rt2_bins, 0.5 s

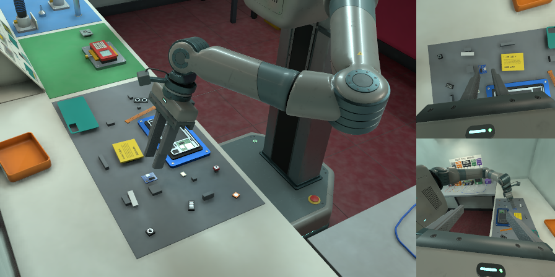R 469 -100 341, -21 91 -37, 96 11 -27, 128. L 621 296 49, 35 0 -94, 1 -100 1, 34. Base. Camera 934 1023 754, -41 -66 -63, -86 50 4

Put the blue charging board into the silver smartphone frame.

0 128 128 128 128 128 128 0 136 132 121 128 128 128 187 128 128 128
